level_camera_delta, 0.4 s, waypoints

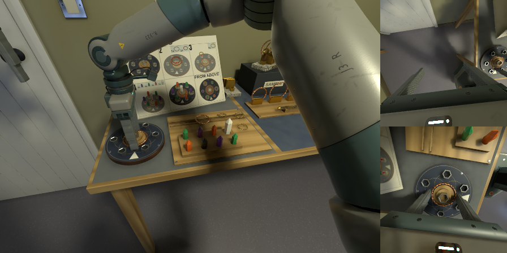R -182 346 388, 0 100 0, 20 0 -98, 81. L -518 155 398, 0 100 0, 98 0 21, 128. Base. Head -12 38. Camera 369, 0 62 79, 100 0 0

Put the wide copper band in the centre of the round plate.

R500502500500499500490 L500500500500500500500 B500500500
